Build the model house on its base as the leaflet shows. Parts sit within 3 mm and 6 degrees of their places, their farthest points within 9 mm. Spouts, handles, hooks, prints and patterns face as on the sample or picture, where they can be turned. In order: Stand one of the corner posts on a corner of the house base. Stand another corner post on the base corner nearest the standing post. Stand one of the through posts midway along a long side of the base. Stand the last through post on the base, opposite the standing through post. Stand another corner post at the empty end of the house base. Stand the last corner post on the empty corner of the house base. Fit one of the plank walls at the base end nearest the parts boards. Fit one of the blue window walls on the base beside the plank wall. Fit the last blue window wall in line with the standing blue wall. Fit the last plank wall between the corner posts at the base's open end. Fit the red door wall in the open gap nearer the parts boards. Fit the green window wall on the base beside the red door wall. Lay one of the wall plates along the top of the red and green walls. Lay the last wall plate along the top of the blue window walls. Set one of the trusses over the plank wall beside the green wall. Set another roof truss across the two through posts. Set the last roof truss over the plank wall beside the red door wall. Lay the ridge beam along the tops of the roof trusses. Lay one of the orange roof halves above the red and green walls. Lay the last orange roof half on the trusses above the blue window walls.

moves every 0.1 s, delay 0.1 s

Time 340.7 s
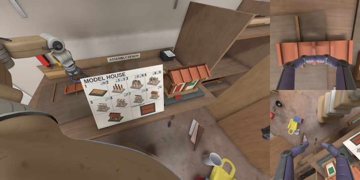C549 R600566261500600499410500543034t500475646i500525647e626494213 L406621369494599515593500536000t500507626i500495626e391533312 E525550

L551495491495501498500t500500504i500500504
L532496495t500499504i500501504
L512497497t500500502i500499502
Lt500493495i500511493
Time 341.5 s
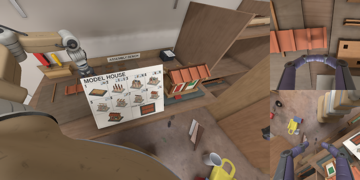C549 R600566261500600499410500543034t500475646i500525647e626494213 L425619366497600509594500535000t500506629i500496630e399531319 E525550

L487503501498499501500t500507500i500493499
L477506502496499502500t500513501i500484501
L469508503495498502500t500513502i500484502
L467508503495498501500t500508501
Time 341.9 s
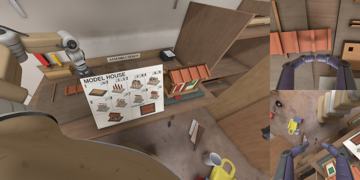C549 R600566261500600499410500543034t500475646i500525647e626494213 L420621367495600505593502536007t500514629i500490629e399532319 E525550

L467508502495498502500t500503500
L474505501496499502500
L480504500497499501500
L489501499i500501500
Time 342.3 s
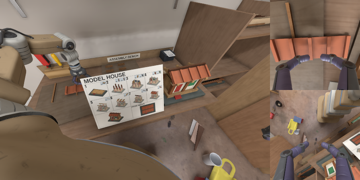C549 R600566261500600499410500543034t500475646i500525647e626494213 L406625368493600498592507538026t500522630i500479631e402534321 E525550

L495499498500500501500t500499500
hold
hold
L501507498
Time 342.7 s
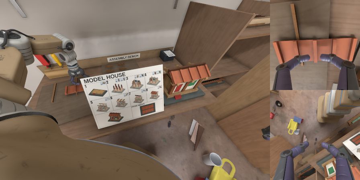C549 R600566261500600499410500543034t500475646i500525647e626494213 L403626368493600497592508538025t500521630i500480631e402535321 E525550

L500516497
L499518498
L499514498
L500507498
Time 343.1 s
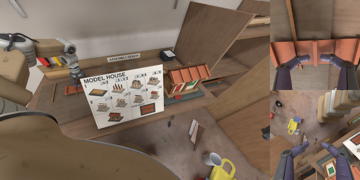C549 R600566261500600499410500543034t500475646i500525647e626494213 L403631368493600496592508538024t500521630i500480631e403538322 E525550

hold
hold
hold
Lt500496500i500505500
hold
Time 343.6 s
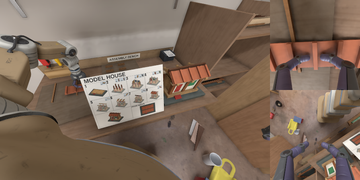C549 R600566261500600499410500543034t500475646i500525647e626494213 L403634368493600497592508538024t500521630i500480630e403539322 E525550

Lt500496500i500505500
L500499498t500497500i500505500
Lt500497500i500505500
Lt500497500i500505500
